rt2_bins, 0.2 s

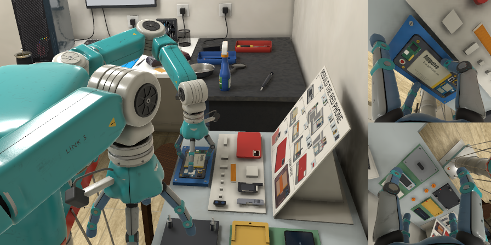R 316 -329 285, 0 0 -100, 0 100 0, 126, tips 0 -73 123, 72 0 123, 0 72 123, -72 0 123. L 386 285 32, -1 0 -100, 99 -12 -1, 61, tips 0 38 124, 95 0 110, 0 -37 124, -96 0 108. Base. Camera 410 -782 687, -4 89 -45, 100 2 -5

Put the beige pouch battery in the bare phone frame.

0 128 128 128 128 128 128 0 128 128 128 128 128 128 128 128 128 128 128 128 128 128 135 128 128 128 135 128 128 128 128 128 128 128 129 129 128 128 128 128 128 128
